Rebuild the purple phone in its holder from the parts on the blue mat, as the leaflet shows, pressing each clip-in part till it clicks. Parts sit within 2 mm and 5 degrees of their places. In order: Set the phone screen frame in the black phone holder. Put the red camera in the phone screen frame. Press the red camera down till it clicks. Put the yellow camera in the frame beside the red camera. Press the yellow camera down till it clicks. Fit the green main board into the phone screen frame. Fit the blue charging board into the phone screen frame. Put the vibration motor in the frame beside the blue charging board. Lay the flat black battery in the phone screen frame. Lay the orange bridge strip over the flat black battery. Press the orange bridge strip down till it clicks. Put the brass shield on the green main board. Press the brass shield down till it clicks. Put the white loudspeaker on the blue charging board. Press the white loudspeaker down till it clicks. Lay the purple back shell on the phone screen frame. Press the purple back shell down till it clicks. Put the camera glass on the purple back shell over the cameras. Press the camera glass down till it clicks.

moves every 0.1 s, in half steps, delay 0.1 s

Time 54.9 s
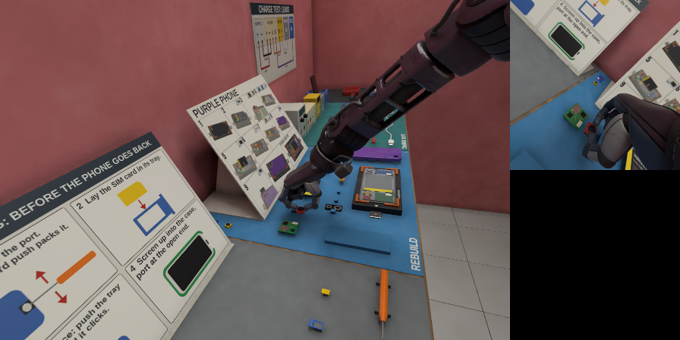C527 R520591379499600496405500531007t514525591i515551592m505537554r491535548l482534543e576503337

R610500531496510501500
R610500531496510499500
R604502529496512499500
R598504528498512499500
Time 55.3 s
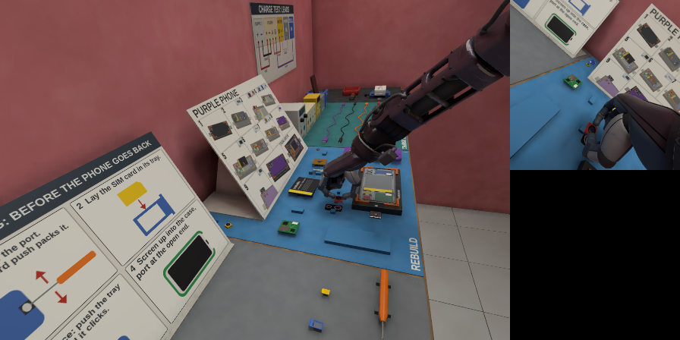C527 R542591385498600493408501538007t514525591i515551592m505537554r491535548l482534543e587506334

R577508522498510501500
R552508515498506499500
R527506506498504499500
hold
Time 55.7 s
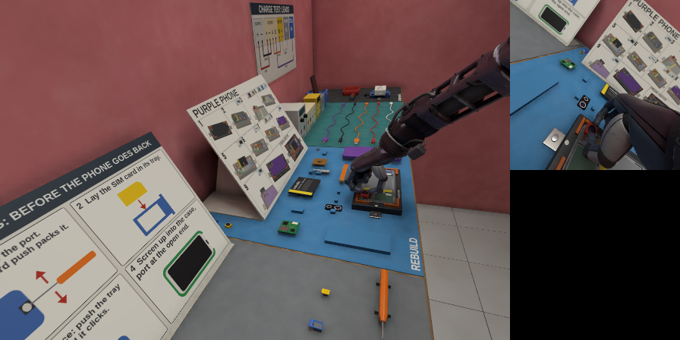C527 R554593389497600492409501542007t514525591i515551592m505537554r491535548l482534543e590510332

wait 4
R497498497
hold
R497498497
hold
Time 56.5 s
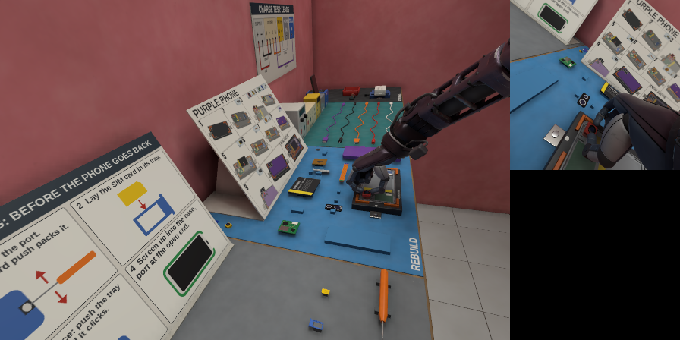C527 R554593389497600491410501543007t514525591i515551592m505537554r491535548l482534543e591510332

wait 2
R501502498502498499500
R501506498505498497500
R501508498
R499506498
